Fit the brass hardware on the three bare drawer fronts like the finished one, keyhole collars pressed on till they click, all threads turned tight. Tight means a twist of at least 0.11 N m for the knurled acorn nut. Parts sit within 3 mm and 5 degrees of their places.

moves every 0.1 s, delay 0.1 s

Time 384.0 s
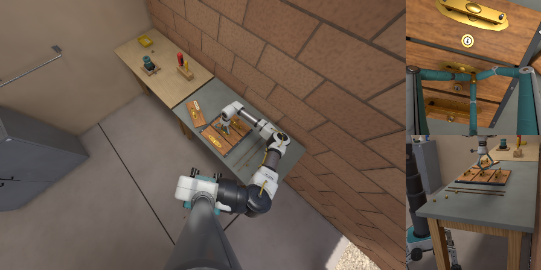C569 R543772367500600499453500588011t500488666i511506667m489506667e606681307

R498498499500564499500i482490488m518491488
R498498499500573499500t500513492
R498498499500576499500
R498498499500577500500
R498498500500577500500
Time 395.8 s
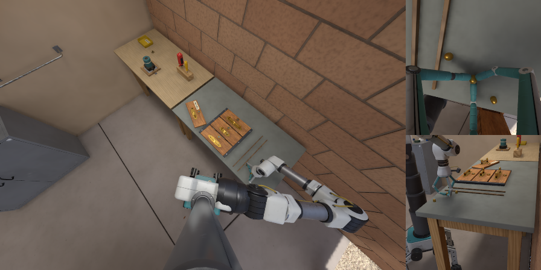C569 R595780276500600500556499417012t500488667i510506667m489507667e646658223

R443480553500436500500e491559550
R440480557500433500500
R439481557500431500500
R438482558500430500500
R438483557500430500500
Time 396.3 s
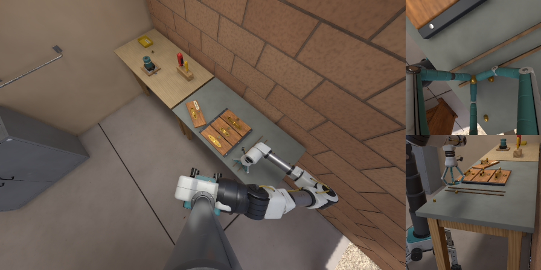C569 R572772297500600500600500492012t500488667i510506667m489507667e640685248

R438485558500430500500
R438486558500430500500
R438487558500430500500
R438488558500430500500
R437490557500430500500
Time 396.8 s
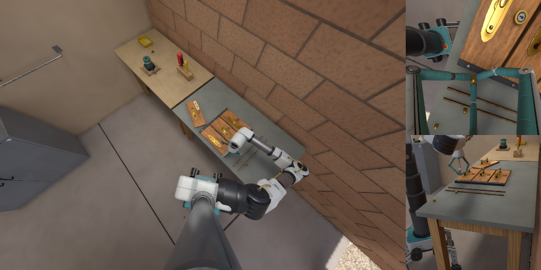C569 R549768319500600499567500574012t500488667i510506667m489507667e624695279

R437491557500431500500
R438494557500432501500
R443497553501437501500
R450500546501444501500
R461503536501455501500
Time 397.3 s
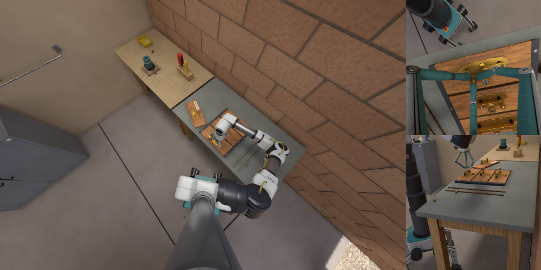C569 R529765338501600499493501600012t500488667i510506667m489507667e608693300

R471506527501465500500
R481507517501476500500
R489507509501484500500
hold
hold
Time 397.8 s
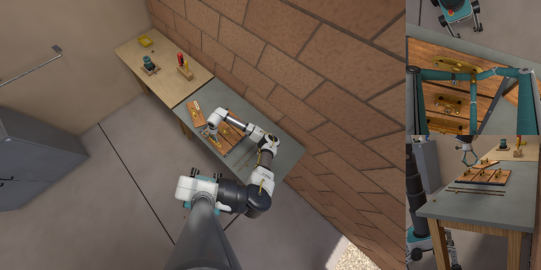C569 R518768349501600500448501585012t500488667i510506667m489507667e597691309

hold
hold
hold
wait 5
Rt500505498i494495496m507495496
R499500499
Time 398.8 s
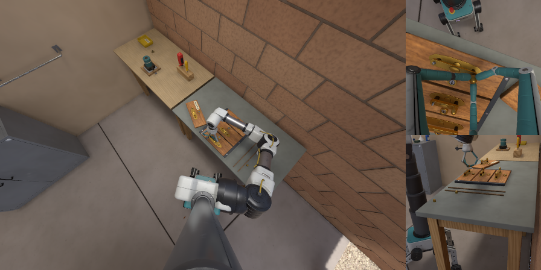C569 R518768349500600500446500584012t500488667i510506667m489507667e597691309

hold
hold
hold
R499500500499499500500
R499501500
R499504500
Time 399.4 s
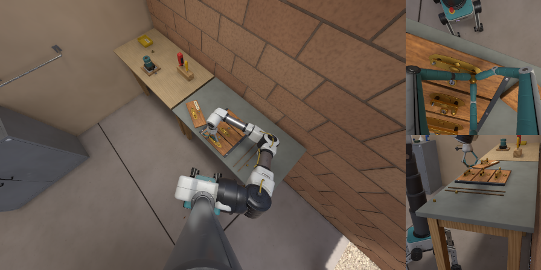C569 R518769349500600500446500584012t500488667i510506667m489506667e597691309

R499506500500500500500
R499507499
R499507499
R498505499
hold
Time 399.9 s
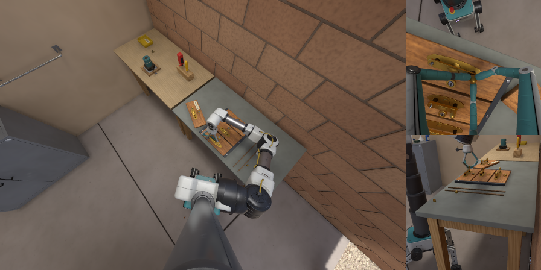C569 R518771349500600499445501584012t500488667i511506667m489507667e596692309

R499499499
hold
hold
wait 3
R499499499500524500500
R499499499500548500500t500509495i490493495m509493494
